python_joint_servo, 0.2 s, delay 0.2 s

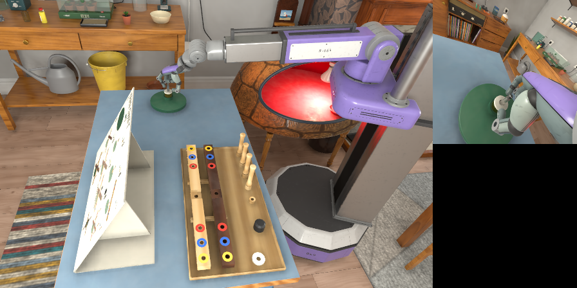R joints -16 84 185 -20 -49 43, 827 180 67, 4 9 -100, 96 -28 2, 14, tips 18 23 105, 18 71 105, 7 32 73, -8 29 67, -17 30 59. Torso joints 640. Camera 427 1177 730, 13 -73 -67, -97 -24 8
arm.servo_j([-0.273, 1.471, 0.185, -0.357, -0.862, 0.743])
arm.gripper.move(0.014)
arm.move_thumb(0.018, 0.023, 0.105)
arm.move_index(0.018, 0.071, 0.105)
arm.move_middle(0.007, 0.032, 0.073)
arm.move_ring(-0.008, 0.029, 0.067)
arm.move_little(-0.017, 0.030, 0.059)
torso.move(0.640)

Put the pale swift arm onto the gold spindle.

arm.servo_j([-0.267, 1.536, 0.179, -0.335, -0.922, 0.708])
arm.gripper.move(0.022)
arm.move_thumb(0.017, 0.020, 0.106)
arm.move_index(0.017, 0.077, 0.106)
arm.move_middle(0.007, 0.036, 0.085)
arm.move_ring(-0.009, 0.031, 0.074)
arm.move_little(-0.017, 0.032, 0.070)
